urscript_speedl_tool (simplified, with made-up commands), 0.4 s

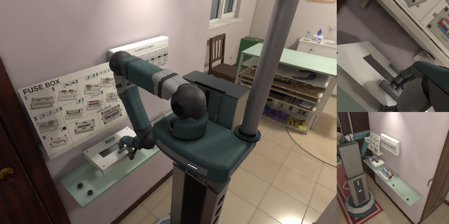R -209 815 830, -21 96 20, -72 -29 63, 35, tips 16 22 124, 21 73 125, 4 73 125. Base. Camera 936, 1 56 83, 100 -3 0

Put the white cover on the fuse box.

speedl(in_tool([-0.004, 0.019, -0.048, 0.00, -0.01, 0.00]), a=5)
rq_move(200)
set_thumb([0.000, 0.000, 0.000])
set_index([0.000, 0.000, 0.000])
set_middle([0.000, 0.000, 0.000])
set_base([0.000, 0.000, 0.000])
